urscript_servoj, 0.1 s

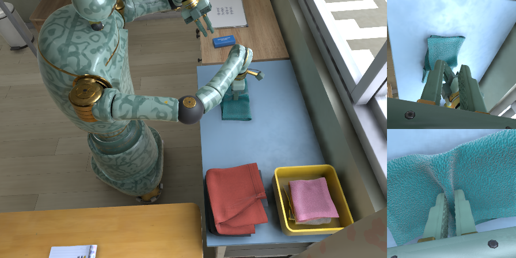R joints 99 11 -84 67 119 -113 -84, 612 -55 831, -1 -2 -100, -6 -100 2, 10. L joints 86 37 -40 126 124 -137 29, 512 140 1012, 46 -28 -85, 88 0 48, 20. Torso joints 192. Base. Camera 464 -780 1695, -3 55 -83, 100 -3 -6
servoj([1.7234, 0.1912, -1.4691, 1.1676, 2.0760, -1.9732, -1.4636]) # right
rq_move(231) # right
servoj([1.4934, 0.6410, -0.6993, 2.1929, 2.1589, -2.3836, 0.5091]) # left
rq_move(209) # left
set_torso([0.192])
set_base([0.000, 0.000, 0.0000])

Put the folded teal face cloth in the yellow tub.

servoj([1.7744, 0.1905, -1.4632, 1.1667, 2.1445, -2.0242, -1.4324]) # right
rq_move(250) # right
servoj([1.4918, 0.6411, -0.6989, 2.1932, 2.1578, -2.3834, 0.5085]) # left
set_base([0.000, 0.000, 0.0002])
